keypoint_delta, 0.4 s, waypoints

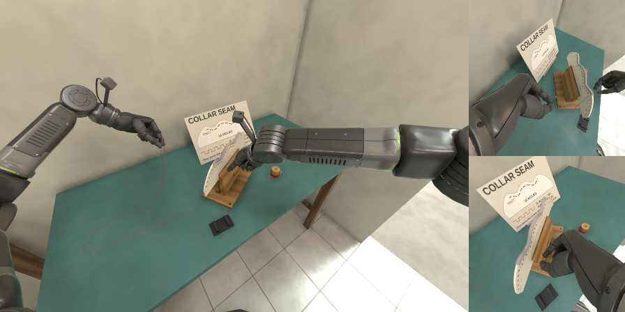R -17 393 405, -66 75 4, 41 31 86, 0, tips 15 35 124, 16 58 125, 6 43 74, -10 40 66, -21 39 60. L -252 322 449, 61 71 -35, -24 -25 -94, 0, tips 15 -39 124, 16 -53 126, 6 -44 70, -10 -41 62, -21 -40 56. Base. Head 14 35. Camera 578, -1 65 76, 100 2 0

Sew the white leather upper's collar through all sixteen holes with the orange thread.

R500500500498498496502501504t501500500i500500500m500500500r500500500l500500500 L542579515564393489568401495t500497499i501504499m500500500r500500500l500500500 B500500500
